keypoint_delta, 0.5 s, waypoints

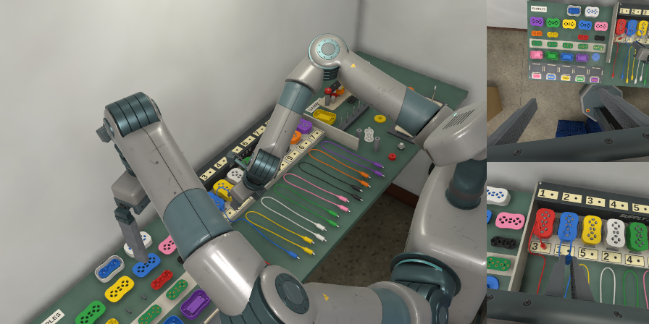R -96 1162 1000, -34 89 30, 66 0 75, 11. L -197 743 588, 0 100 0, 48 0 88, 128. Base. Camera 1264, -5 70 71, 100 7 0

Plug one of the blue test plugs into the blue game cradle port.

R504559500461455548446455531 L500500500500500501500500501 B500500500
